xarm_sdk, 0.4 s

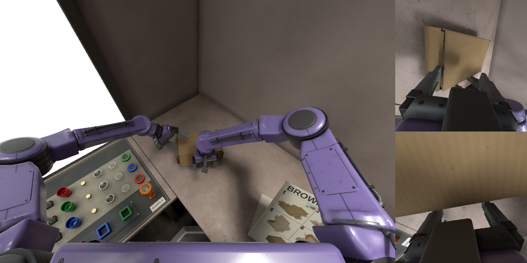R 451 -37 30, -6 -1 -100, 12 -99 1, 94. L 547 87 119, 11 -72 -69, 10 -68 73, 92. Base. Head 0 52. Camera 121 0 738, 62 0 -79, 0 -100 0
right.set_servo_cartesian([451.1, -36.8, 30.1, 179.6, 3.5, 6.8])
right.set_gripper_position(848)
left.set_servo_cartesian([547.1, 86.6, 118.9, 133.5, -0.2, 8.2])
left.set_gripper_position(832)
base.move(0.0, 0.0, 0.0)
head.move(0.1, 52.0)

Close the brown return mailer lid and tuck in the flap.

right.set_servo_cartesian([456.9, -35.4, 29.7, 180.1, -1.7, 6.8])
left.set_servo_cartesian([546.1, 84.9, 108.9, 132.9, 0.0, 8.1])
left.set_gripper_position(850)
base.move(0.1, 0.0, 0.0)
